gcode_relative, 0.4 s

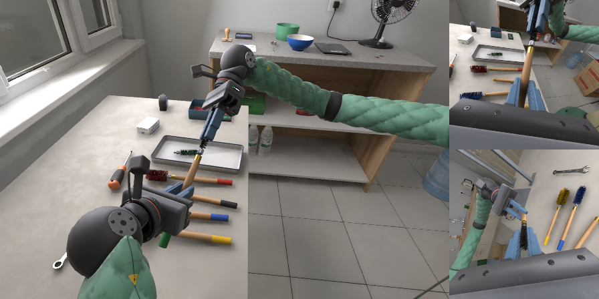R 800 -150 269, 16 82 -55, 59 -53 -61, 14. L 821 -35 200, -16 -90 -41, -98 18 0, 17. Camera 680 308 577, 14 -79 -59, -98 -20 4

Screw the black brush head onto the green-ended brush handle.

T1 G91 G1 X-0.7 Y-0.4 Z0.0 A1.3 B24.2 C-16.2 S8.9
T2 G91 G1 X-0.2 Y-0.1 Z0.3 A0.0 B0.1 C-0.4 S0.2
